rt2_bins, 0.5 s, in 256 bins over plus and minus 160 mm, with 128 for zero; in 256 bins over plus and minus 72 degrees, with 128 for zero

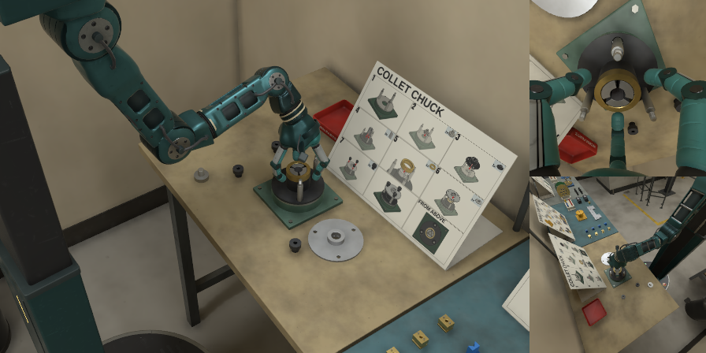R 502 -57 937, 0 0 -100, -45 89 0, 72, tips 0 -45 153, 39 22 152, -38 22 152. Base. Camera -266 -998 2101, 41 58 -70, 81 -59 -1

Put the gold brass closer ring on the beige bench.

0 128 128 128 128 128 128 150 128 134 128 125 126 128 131 126 128 128 128 128
